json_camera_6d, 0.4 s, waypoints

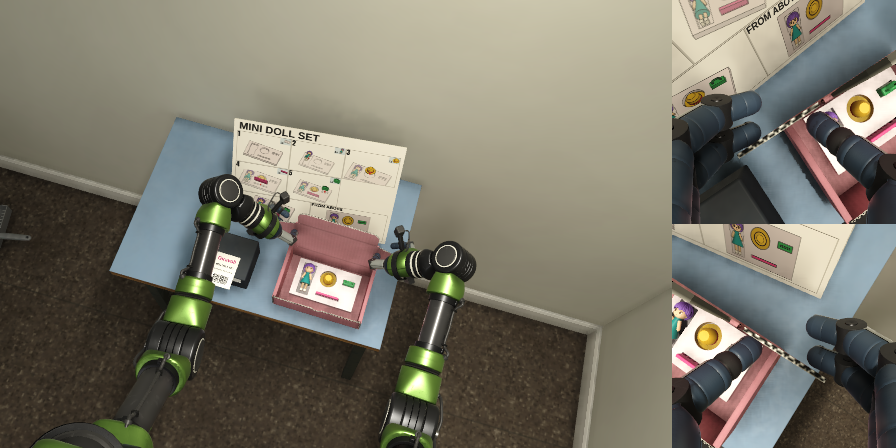R 122 71 1610, -27 -13 95, 93 -29 22, 30, tips 0 -24 146, 12 23 147, -12 23 146. L -117 3 1621, 39 7 92, 59 74 -31, 30, tips 0 24 146, 12 -23 147, -12 -23 146. Base. Camera 2477, 6 -38 -92
{"right": {"position": [0.122, 0.071, 1.610], "rotation": [-0.251, -0.947, -0.200, 0.930, -0.293, 0.221], "gripper": 0.030, "thumb": [0.000, -0.024, 0.146], "index": [0.012, 0.023, 0.147], "middle": [-0.012, 0.023, 0.146]}, "left": {"position": [-0.117, 0.003, 1.621], "rotation": [0.706, -0.664, -0.246, 0.591, 0.744, -0.311], "gripper": 0.030, "thumb": [0.000, 0.024, 0.146], "index": [0.012, -0.023, 0.147], "middle": [-0.012, -0.023, 0.146]}, "base": [0.000, 0.000, 0.000]}

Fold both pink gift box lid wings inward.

{"right": {"position": [0.114, 0.079, 1.604], "rotation": [0.133, -0.987, -0.088, 0.991, 0.130, 0.033], "gripper": 0.029, "thumb": [0.000, -0.024, 0.146], "index": [0.012, 0.024, 0.147], "middle": [-0.012, 0.023, 0.147]}, "left": {"position": [-0.115, 0.013, 1.616], "rotation": [0.420, -0.902, -0.099, 0.892, 0.431, -0.138], "gripper": 0.030, "thumb": [0.000, 0.024, 0.145], "index": [0.012, -0.023, 0.147], "middle": [-0.012, -0.023, 0.146]}, "base": [0.000, 0.000, 0.000]}
